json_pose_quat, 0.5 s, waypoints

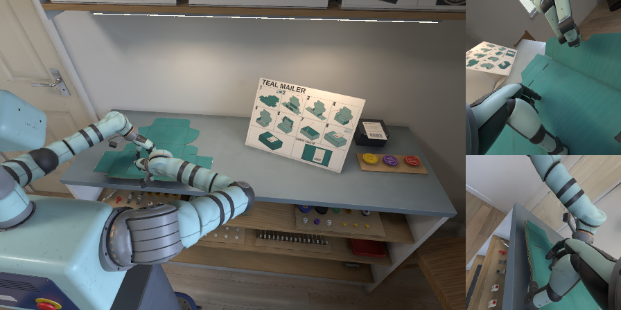R 432 -1 46, 12 19 -97, 56 80 22, 33, tips 16 7 92, 13 68 91, 5 37 62. L 560 32 10, 0 0 -100, -1 100 0, 63, tips 12 12 102, 11 -90 103, 5 -37 63. Base. Camera -190 -430 820, 70 9 -71, 12 -99 -1
{"right": {"position": [0.432, -0.001, 0.046], "rotation": [0.031, 0.297, 0.948, 0.108], "gripper": 0.033, "thumb": [0.016, 0.007, 0.092], "index": [0.013, 0.068, 0.091], "middle": [0.005, 0.037, 0.062]}, "left": {"position": [0.560, 0.032, 0.010], "rotation": [0.000, 0.005, -1.000, -0.001], "gripper": 0.063, "thumb": [0.012, 0.012, 0.102], "index": [0.011, -0.090, 0.103], "middle": [0.005, -0.037, 0.063]}, "base": [0.000, 0.000, 0.000]}

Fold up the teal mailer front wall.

{"right": {"position": [0.477, -0.014, 0.058], "rotation": [0.026, 0.252, 0.961, 0.111], "gripper": 0.026, "thumb": [0.007, 0.013, 0.089], "middle": [0.005, 0.036, 0.062]}, "left": {"position": [0.560, 0.032, 0.000], "rotation": [0.004, 0.007, -1.000, 0.001], "gripper": 0.048, "thumb": [0.014, 0.005, 0.104], "index": [0.014, -0.086, 0.105], "middle": [0.005, -0.036, 0.062]}, "base": [0.000, -0.001, 0.000]}
